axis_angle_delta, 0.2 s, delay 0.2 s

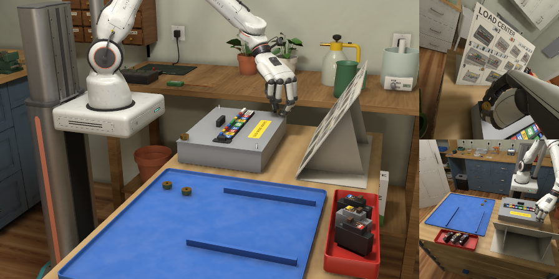R 629 167 94, 0 1 -100, 81 -59 0, 18, tips 21 46 177, 33 86 177, 9 85 177, -14 57 88, -30 57 78. Base. Camera 950 -1407 599, -32 87 -36, 94 34 -2

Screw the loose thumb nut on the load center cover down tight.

position: 0.2 -0.1 0.0; rotation: -0.01 0.00 -1.00 46.9; gripper: 0.2; thumb: 0.2 1.2 -0.3; index: -0.1 -0.4 -0.1; middle: -0.1 -0.2 -0.1; ring: -0.1 0.1 -0.6; little: 0.0 0.1 -0.4
base: 0.0 0.0 0.0
